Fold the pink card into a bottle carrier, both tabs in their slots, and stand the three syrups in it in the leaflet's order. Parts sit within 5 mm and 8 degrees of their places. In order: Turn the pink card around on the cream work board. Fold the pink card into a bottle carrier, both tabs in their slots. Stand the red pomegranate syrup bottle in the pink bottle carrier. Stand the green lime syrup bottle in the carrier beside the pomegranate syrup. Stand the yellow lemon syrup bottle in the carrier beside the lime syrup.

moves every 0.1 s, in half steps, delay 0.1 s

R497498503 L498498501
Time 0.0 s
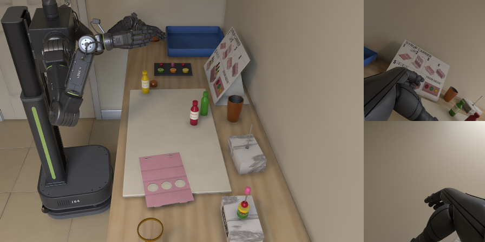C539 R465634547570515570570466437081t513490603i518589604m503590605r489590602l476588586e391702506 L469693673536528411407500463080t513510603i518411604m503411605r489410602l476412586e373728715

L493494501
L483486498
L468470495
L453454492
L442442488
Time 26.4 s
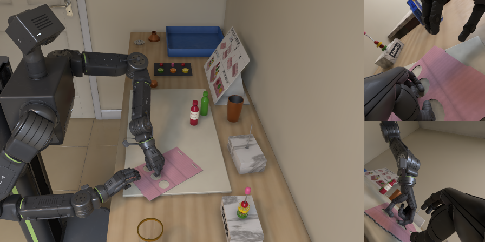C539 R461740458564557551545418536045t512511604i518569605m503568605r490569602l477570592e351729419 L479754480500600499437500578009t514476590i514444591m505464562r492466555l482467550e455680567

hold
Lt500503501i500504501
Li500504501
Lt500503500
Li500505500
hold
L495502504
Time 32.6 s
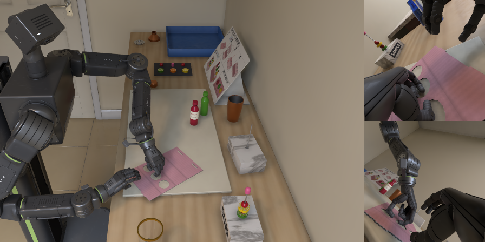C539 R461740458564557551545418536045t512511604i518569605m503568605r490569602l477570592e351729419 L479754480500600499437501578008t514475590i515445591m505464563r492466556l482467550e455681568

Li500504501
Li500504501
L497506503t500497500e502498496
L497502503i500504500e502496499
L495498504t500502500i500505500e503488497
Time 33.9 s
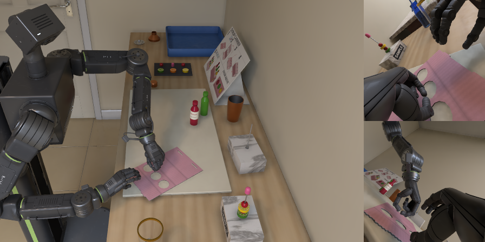C539 R461740458564557551545418536045t512511604i518569605m503568605r490569602l477570592e351729419 L479747481500600500437500578000t515470590i516455591m505463561r492466555l483467549e455675569

L498494501t499497500
Lt500496500
Lt500496500
Lt500500499
Lt500499499i500503499r500500499
Lt500503499i500499499
Lt500507501i499491500
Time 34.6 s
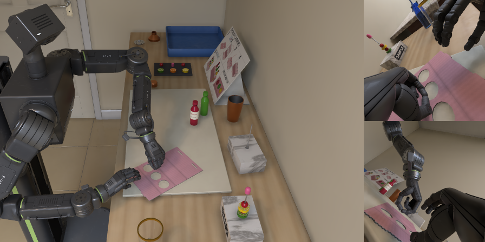C539 R461740458564557551545418536045t512511604i518569605m503568605r490569602l477570592e351729419 L479746481500600500437500578000t514467590i516457592m505464562r492466555l482467550e455674569

Lt500511501i498486500r500500501
Lt500510501i498487500r500500501
hold
Lt500503499
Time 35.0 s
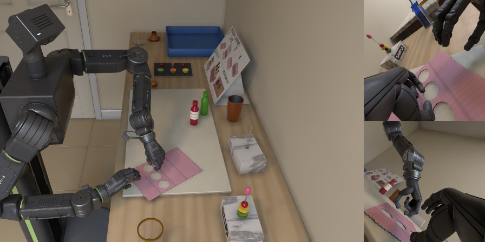C539 R461740458564557551545418536045t512511604i518569605m503568605r490569602l477570592e351729419 L479746481500600500437500578011t514477591i514444592m505464563r492466556l482467550e455674569

hold
L497500500
L496510498
L493520498500502500500
L493530498
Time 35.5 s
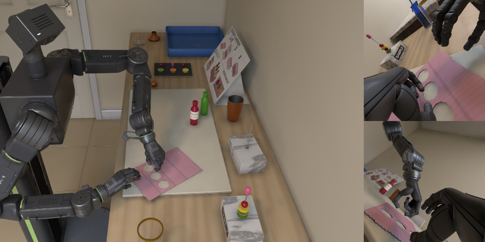C539 R461740458564557551545418536045t512511604i518569605m503568605r490569602l477570592e351729419 L479747481500600500437500578013t514479590i514442591m505464563r492466556l482467550e455674569

L493536498
L494534499
L496528501
L498518501
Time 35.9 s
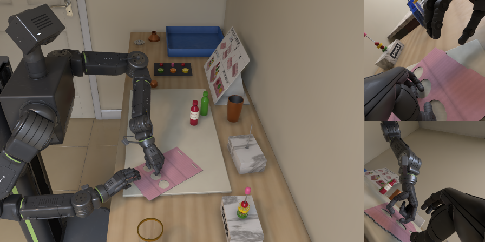C539 R461740458564557551545418536045t512511604i518569605m503568605r490569602l477570592e351729419 L478752480499600500438500578013t514479590i514442591m505464563r492466556l482467550e455678568

hold
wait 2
Lt500497500i500502501
Lt500495500i500504501
hold
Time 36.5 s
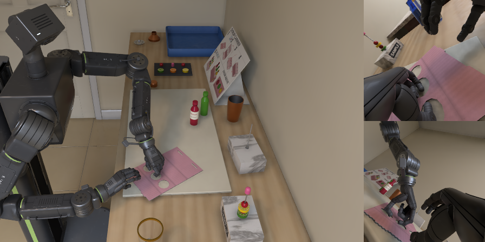C539 R461740458564557551545418536045t512511604i518569605m503568605r490569602l477570592e351729419 L478754480500600500438500578013t514479590i514443591m505464563r492466556l482467550e455680568

Li500504500
Li500505500
Lt500499500
Lt500499500
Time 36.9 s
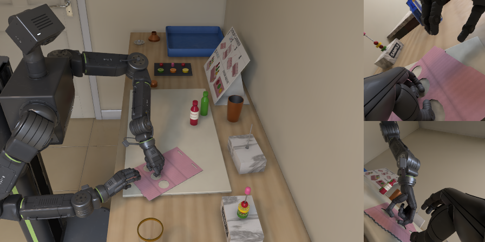C539 R461740458564557551545418536045t512511604i518569605m503568605r490569602l477570592e351729419 L479754480500600500438500578007t514474590i515445591m505464563r492466556l482467550e455680568

Lt500498501i500504501
hold
Lt500502500i500504501
Li500505500
hold
Li500505500
Li500504500
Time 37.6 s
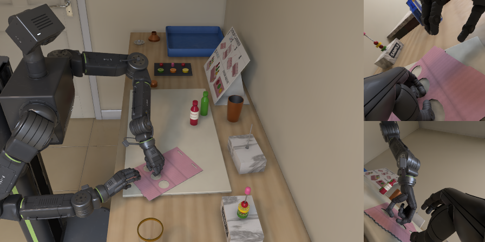C539 R461740458564557551545418536045t512511604i518569605m503568605r490569602l477570592e351729419 L479754480500600500438500578004t514475590i515452591m505464563r492466556l482467550e455680568

Li500504500
Li500504500
Li500504500
Lt500498500i500501500r500500499
Lt501495498i501503498m500500498r500500498l500500498
Lm500500497r500500497
Li501504498
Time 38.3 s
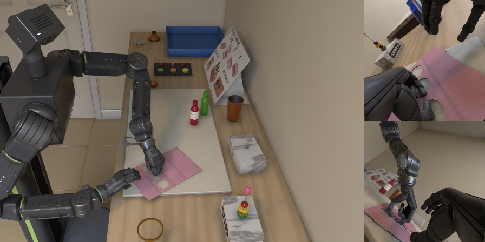C539 R461740458564557551545418536045t512511604i518569605m503568605r490569602l477570592e351729419 L478754480500600500438500578003t514474590i516454591m505464562r492466555l482467549e455680568

Lm500500497r500500498l501500498
Lt500496499m500500497r500500498
hold
Lm500500497r500500498l500500498
hold
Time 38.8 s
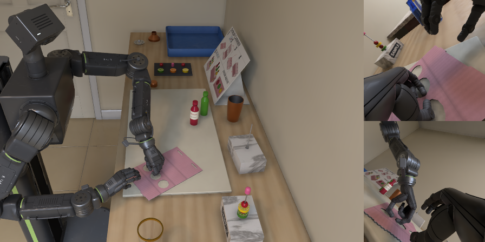C539 R461740458564557551545418536045t512511604i518569605m503568605r490569602l477570592e351729419 L478754480500600500438500578003t514474590i516453591m505464557r492466551l483467547e455680568

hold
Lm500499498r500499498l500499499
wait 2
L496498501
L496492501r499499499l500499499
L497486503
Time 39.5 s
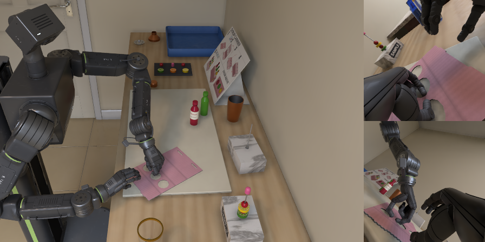C539 R461740458564557551545418536045t512511604i518569605m503568605r490569602l477570592e351729419 L478754480500600500438500578003t514474590i516453591m505463554r492466549l482466545e455680568

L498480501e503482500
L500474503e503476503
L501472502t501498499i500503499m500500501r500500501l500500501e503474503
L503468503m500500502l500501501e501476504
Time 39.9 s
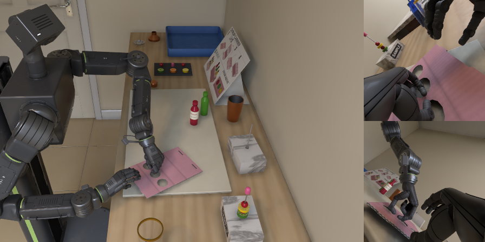C539 R461740458564557551545418536045t512511604i518569605m503568605r490569602l477570592e351730419 L478751481500600500438500578003t514474591i516454592m505463554r491465548l482465544e455678568

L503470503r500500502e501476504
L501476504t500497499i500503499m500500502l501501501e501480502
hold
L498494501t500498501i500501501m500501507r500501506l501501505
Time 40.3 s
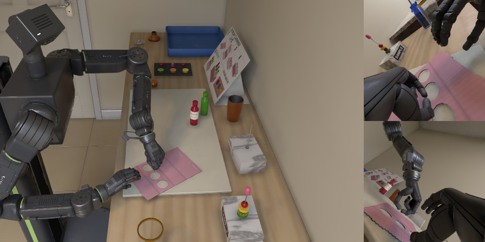C539 R461740458564557551545418536045t512511604i518569605m503568605r490569602l477570592e351729419 L479747481500600500438500578000t515472590i516457591m505463556r491465550l482466545e455674569

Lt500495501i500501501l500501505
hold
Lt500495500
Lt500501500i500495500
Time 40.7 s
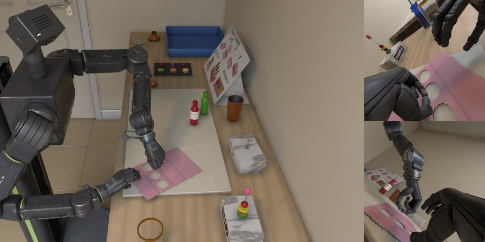C539 R461740458564557551545418536045t512511604i518569605m503568605r490569602l477570592e351730419 L479746481500600500438500578000t515468591i516457592m506464562r491466556l482467550e455673569

Lt500507500i499490500
Lt499512501i498486500
Li498489500
hold
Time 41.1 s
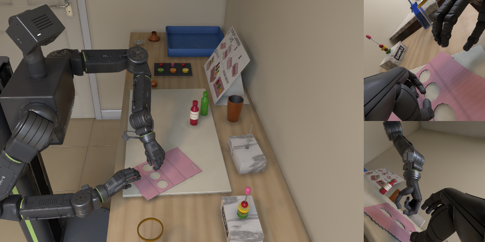C539 R461740458564557551545418536045t512511604i518569605m503568605r490569602l477570592e351730419 L479746481500600500438500578007t514475591i515446592m506464563r491466556l482467550e455673569

Lt500502499
L498500501
L493508501500502500500
L490518500500504500500
L490528500
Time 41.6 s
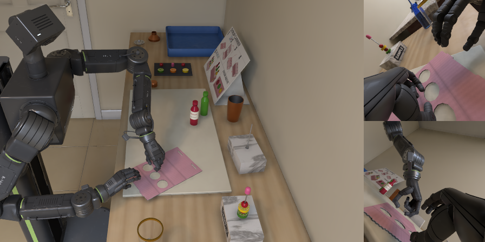C539 R461740458564557551545418536045t512511604i518569605m503568605r490569602l477570592e351730419 L479747481500600500438500578013t514479591i514442592m506464563r491466556l482467550e455674569

L493532501500504500500
L496532501
L496526501
L497516500
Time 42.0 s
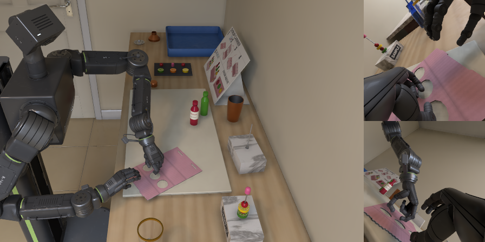C539 R461740458564557551545418536045t512511604i518569605m503568605r490569602l477570592e351730419 L478751481499600500440500580013t514479591i514442592m506464563r491466556l482467550e455677568

hold
L498502501
L498500501t500497500i500503500
Lt501495500i501505500
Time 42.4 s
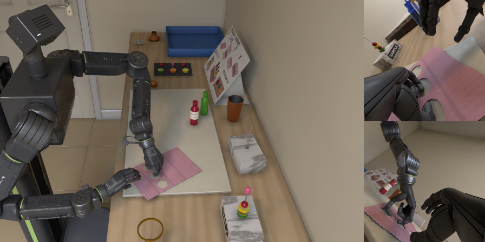C539 R461740458564557551545418536045t512511604i518569605m503568605r490569602l477570592e351730419 L477753481499600500440500580013t514479591i514442592m506464563r491466556l482467550e455679568

hold
Lt500497500i500505500
Li501505500
Lt500499500i501505500
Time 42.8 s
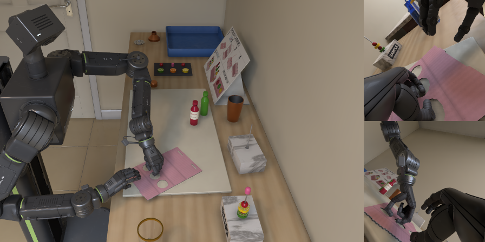C539 R461740458564557551545418536045t512511604i518569605m503568605r490569602l477570592e351730419 L478753481499600500440500580005t515474591i515448592m506464563r491466556l482467550e455679568

Lt500498500i501505500
Lt500498500i500505500
Lt500497500i500505500
Lt500500499i500501499
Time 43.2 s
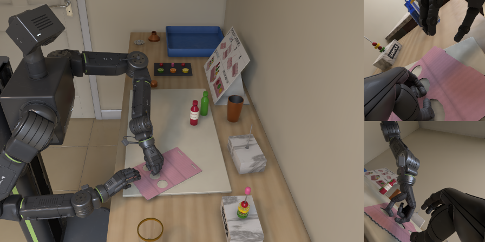C539 R461740458564557551545418536045t512511604i518569605m503568605r490569602l477570592e351730419 L478753481499600500440500580002t515473591i515452592m506464563r491466556l482467550e455679568

Lt501496497i501504497m500500498r500500498l500500499
Lm500500497l501500498
Lt501494498i501505498r500500497
Lt500494498i501506498m500500497l501500498
Lt500493497i501506497m500500497r500500498l500500498
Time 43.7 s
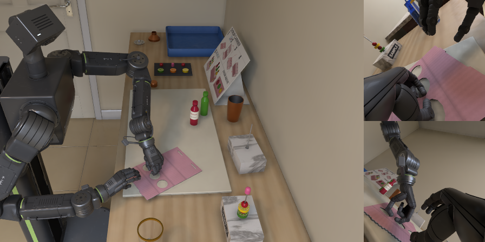C539 R461740458564557551545418536045t512511604i518569605m503568605r490569602l477570592e351730419 L478754481499600500440500580002t515473590i516453592m506464560r491466553l482467549e455679568

Li501507496r500500498
Lt500492496m500500497r500500498l501500498
Lr500500498
L498498501t501495498i501505498m500500497r500500498l501499498
Li501504498m500499498r500500498
L498496501m500499499r500499498l500499499
Lr500499499
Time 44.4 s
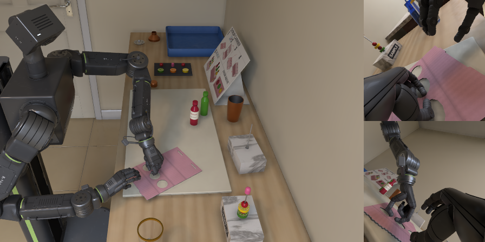C539 R461740458564557551545418536045t512511604i518569605m503568605r490569602l477570592e351730419 L477753481499600500440500580002t515473591i516453592m506463555r492466550l483467545e455679568

L498494501t500496498m500500501
L498494501
L498492501
L498490501
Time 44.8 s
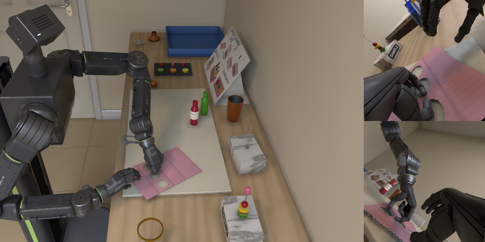C539 R461740458564557551545418536045t512511604i518569605m503568605r490569602l477570592e351730419 L478753481499600500440500580002t515473591i516453592m506463555r492465549l482466545e455678568

L498486501
L498482501
L498480501t500495498l500499500
L498478501
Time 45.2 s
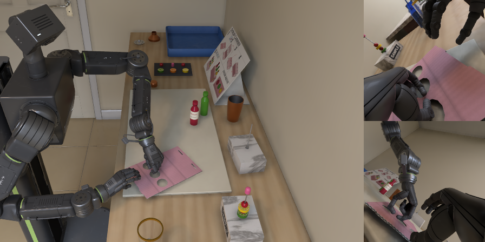C539 R461740458564557551545418536045t512511604i518569605m503568605r490569602l477570592e351730419 L478751481499600500440500580002t515473591i516453592m506463555r492465549l482466545e455677569

L501476502i500505498m500500499
L501476502i501505497r500499499
L501480502l500500499
L500486503t501496498i501504497
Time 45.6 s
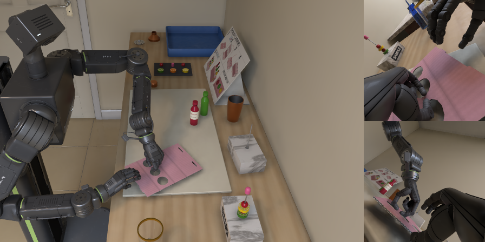C539 R461740458564557551545418536045t512511604i518569605m503568605r490569602l477570592e351730419 L478748481499600500440500580002t514473591i515453592m506463555r492465549l482465544e455675569

Lm500500501l500501500
Lr500500501l500500501
hold
hold
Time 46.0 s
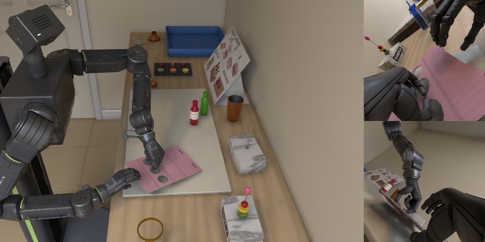C539 R461740458564557551545418536045t512511604i518569605m503568605r490569602l477570592e351730419 L478746482499600500440500580002t514473591i516453592m506463555r492464548l482466544e455674570

R502504509500502500500 Lt501493497i501506497
R508510519500504500500e510504497 Lt501490495i502510495
R515516529500506500500e518508491 Lt501489495i502510494m500500499r500500499l500500499
R522516537e527512492 Lm500500498r500500498
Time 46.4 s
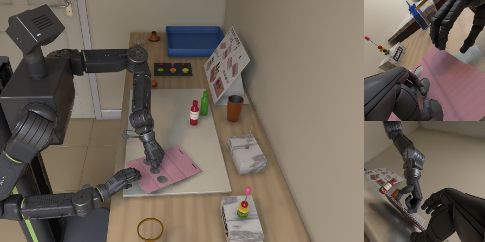C539 R462741460565557550545418535045t512511604i518569605m503568605r490569602l477570592e352730419 L478746482499600500440500580002t515473591i517453592m506463555r492464549l482465545e455673570

R529514536500504500500e533518494 Li500511493l500500498
R532506533e539520491 Lt502489494m500499498
R531502529e540518489 Lt502488494i501511493
R526498523e535514490
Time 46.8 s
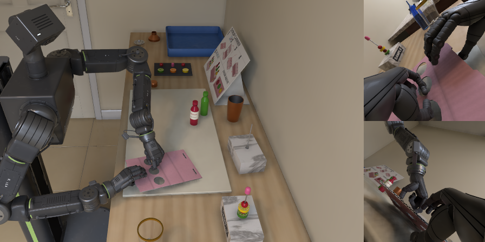C539 R467743465566557549546418534045t512511604i518569605m503568605r490569602l477570592e356732418 L478746482499600500440500580002t514473591i519453592m506462553r492464547l481465543e455673570

R517498515e525510493
Re515506496 L498502501t502491496i502508495
Lt501497499i501503499
L498502501t500501500i501500500
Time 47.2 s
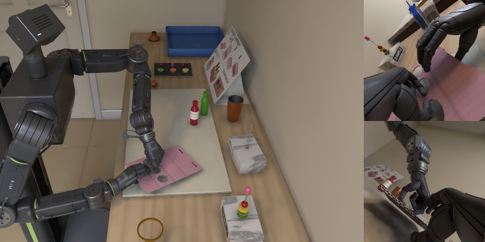C539 R470743467566557549546418534045t512511604i518569605m503568605r490569602l477570592e361734417 L478746482499600500440500580003t514473591i516453592m506462552r492464547l481465543e455674570

R500496503 Lt500502500i500498500
R504492505 L497496500t500503500i500497500
R505486506 L497488500t500504500i500494500m500501502r500500501l500500501
R508482507 L498478501t500508500i499490500m500501505r500501504l501502502
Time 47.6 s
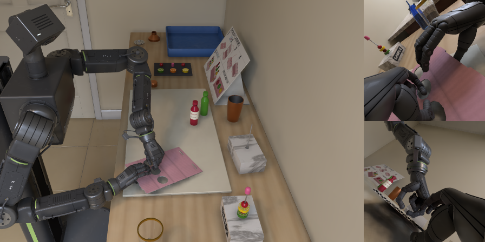C539 R470742468566557549546418534045t512511604i518569605m503568605r490569602l477570592e361734416 L478746482499600500440500580006t514475591i516451592m506462552r492464547l481465543e455674570

R506482508 L499466506500500497500t499506499i498491499m500502506r500501503l501501504e501468504
R505484506 L498458514t500503499m500501506r500501506l500501503e498464514
L500464538499498496500m500500505l500500502e486470537
L501478566496496495500t500499500r500501504l500500503e473484563
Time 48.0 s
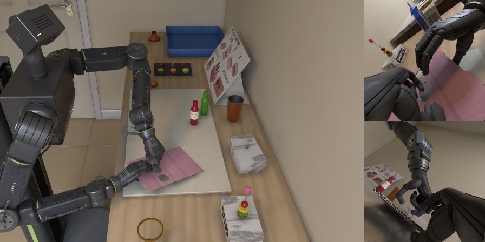C539 R472740468566557549546418534045t512511604i518569605m503568605r490569602l477570592e364734413 L478741483501600500440500580015t514481590i514442592m506464559r492466552l482467546e455670570

R500496503 L504496594495494494500
L503510613495494491500m500500501
L504518623495494491500l500500501
L505520627495494491500l500500501
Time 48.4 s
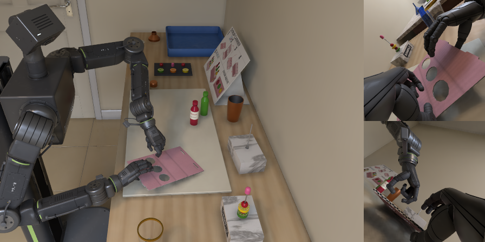C539 R472739469566557549546418534045t512511604i518569605m503568605r490569602l477570592e364734413 L479741497505600497438505578015t514480590i514441591m506463562r492466555l482467549e449669582

L506522626495494491500
L505522621495494491500e424502584
L502518601497494493500
L500514577498496494500
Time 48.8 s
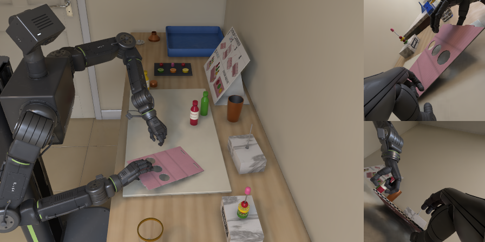C539 R472739469566557549546418534045t512511604i518569605m503568605r490569602l477570592e365735413 L481744516510599495435510576015t514480590i514441591m506463562r492466555l482467550e438671598

L499508547
hold
hold
hold
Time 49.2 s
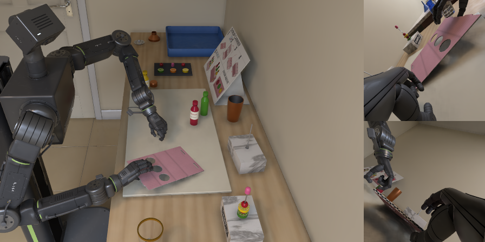C539 R472739469566557549546418534045t512511604i518569605m503568605r490569602l477570592e365735413 L481745524512599494435512575015t514480590i514441591m506463562r492466555l482467550e431671604

hold
hold
hold
L499498498
L500498497
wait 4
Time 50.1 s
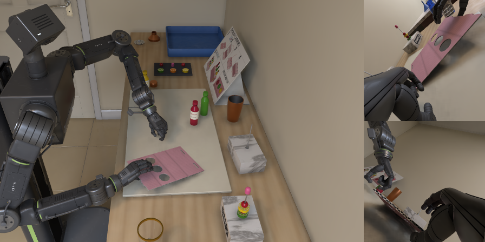C539 R472739469566557549546418534045t512511604i518569605m503568605r490569602l477570592e365735413 L481745524512599494435512575015t514480590i514441591m506463562r492466555l482467550e431671604

Lt511495502i500494502m499500505r500500502
Lt531480500i500474507m498491526r500502513l500501506
Lt541463491i502454501m497456543r497480539l498495524
Lt532451479i506449489m498418526r494437541l489465537
Lt506449471i507463484m500416498r493412513l483435520
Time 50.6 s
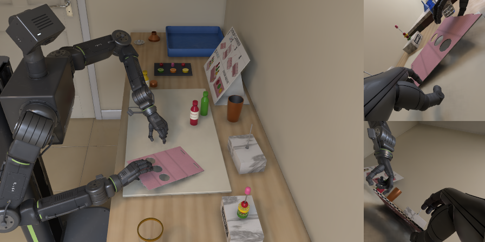C539 R472739469566557549546418534045t512511604i518569605m503568605r490569602l477570592e365735413 L481745524512599494435512575019t549457590i514407598m503444599r491463582l484466564e431671604

Lt492463476i507485490l485439502
Lt489481487i504495495m501480485r499465481l495459485
Lt492493496i502497497l500488492
L500502500i501497497m500498498r500497497l501494495
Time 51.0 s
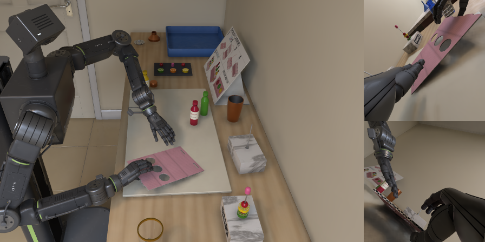C539 R472739469566557549546418534045t512511604i518569605m503568605r490569602l477570592e365735413 L481745524512599494435512575023t549414562i522382584m504372587r485380584l466401576e431671604

L504512502l501497497
L508526504500502500500
L512542506500504500500
L513552507500506500500l500501500
